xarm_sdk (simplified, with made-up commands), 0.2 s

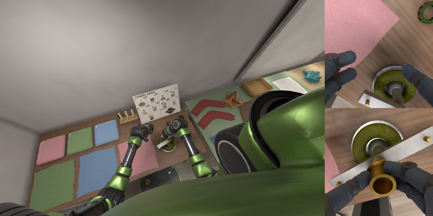R 353 -167 173, 0 -4 -100, -20 -98 4, 18, tips 0 -17 144, 12 15 144, -12 22 146. L 425 -32 167, 0 0 -100, 60 -80 0, 55, tips 0 37 145, 12 -36 146, -12 -35 146. Base. Head -20 58. Camera 98 -24 1073, 50 -18 -85, -34 -94 0
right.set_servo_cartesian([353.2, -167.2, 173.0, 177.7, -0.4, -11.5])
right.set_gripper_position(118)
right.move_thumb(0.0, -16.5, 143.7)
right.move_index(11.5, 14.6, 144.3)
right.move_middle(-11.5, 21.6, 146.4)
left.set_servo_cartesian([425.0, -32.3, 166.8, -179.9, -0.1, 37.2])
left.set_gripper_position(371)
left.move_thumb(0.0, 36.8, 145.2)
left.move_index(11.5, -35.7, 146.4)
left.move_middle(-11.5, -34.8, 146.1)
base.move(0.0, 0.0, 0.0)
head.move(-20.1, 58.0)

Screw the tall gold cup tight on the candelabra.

right.set_servo_cartesian([350.1, -167.2, 172.4, 177.9, 0.0, -12.4])
right.set_gripper_position(26)
right.move_thumb(0.0, -15.5, 143.7)
right.move_index(11.5, 14.5, 145.3)
right.move_middle(-11.5, 20.6, 146.4)
left.set_servo_cartesian([424.9, -32.2, 166.8, -179.9, -0.1, 37.2])
left.set_gripper_position(374)
left.move_thumb(0.0, 37.1, 145.2)
left.move_index(11.5, -35.9, 146.4)
left.move_middle(-11.5, -35.0, 145.9)
base.move(0.0, -0.1, 0.0)
head.move(-20.2, 58.1)
